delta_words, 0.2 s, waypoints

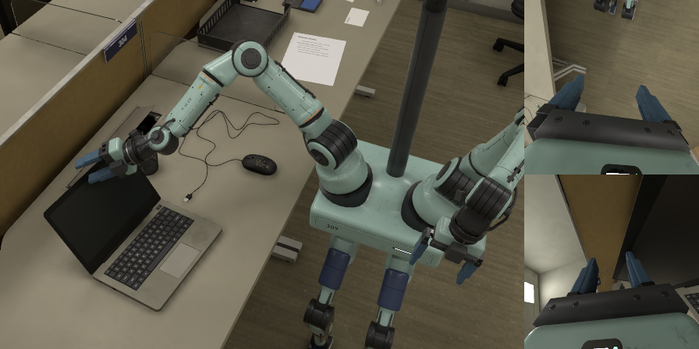R -416 1191 1161, -91 41 -11, 41 91 5, 51. L 405 1074 791, -19 98 3, 93 19 -32, 94. Camera 1404, 2 72 70, 100 -3 0

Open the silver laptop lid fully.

R left 2 down 2 away 1 tipaway 0
